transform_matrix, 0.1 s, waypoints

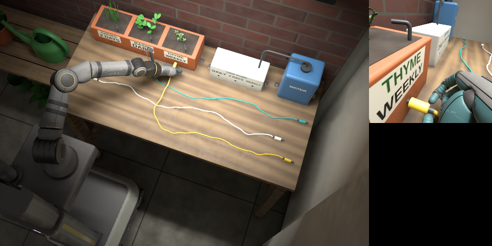R 640 -263 878, 60 -1 -80, -2 -100 0, 10, tips 11 23 89, 15 53 92, 5 38 53. Base. Camera -226 -666 2570, 35 15 -93, 36 -93 -1
matrix: 0.798 -0.018 0.602 0.640 -0.017 -1.000 -0.008 -0.263 0.602 -0.004 -0.798 0.878; gripper: 0.010; thumb: 0.011 0.023 0.089; index: 0.015 0.053 0.092; middle: 0.005 0.038 0.053
base: 0.000 0.000 0.000

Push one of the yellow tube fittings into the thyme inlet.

matrix: 0.800 -0.019 0.600 0.633 -0.017 -1.000 -0.008 -0.262 0.600 -0.004 -0.800 0.878; thumb: 0.011 0.022 0.089; index: 0.014 0.055 0.092; middle: 0.005 0.037 0.056
base: 0.000 0.001 0.000
